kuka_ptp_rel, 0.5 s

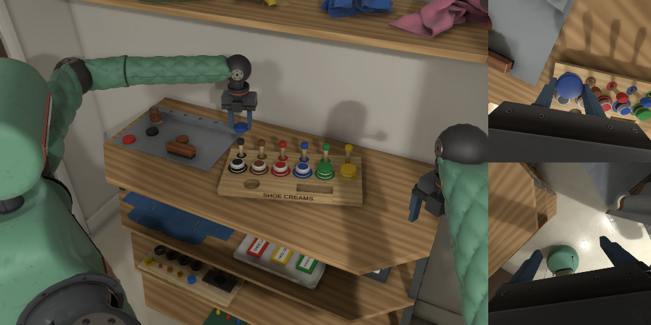R joints 70 48 -52 107 -97 115 -127, 752 -288 1080, 0 0 -100, 0 -100 0, 110. L joints 84 67 -86 100 87 -89 80, 766 484 936, 0 0 -100, 73 -69 0, 48. Torso joints 639. Camera 101 -636 1773, 41 68 -61, 84 -54 -5

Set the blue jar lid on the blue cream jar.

R: PTP_REL {A1 0.05, A2 -0.01, A3 0.03, A4 0.11, A5 0.05, A6 0.07, A7 0.12}
L: PTP_REL {A1 0.56, A2 -9.84, A3 -0.61, A4 -2.65, A5 -0.62, A6 0.18, A7 7.66}
L: GRIP(41.5)
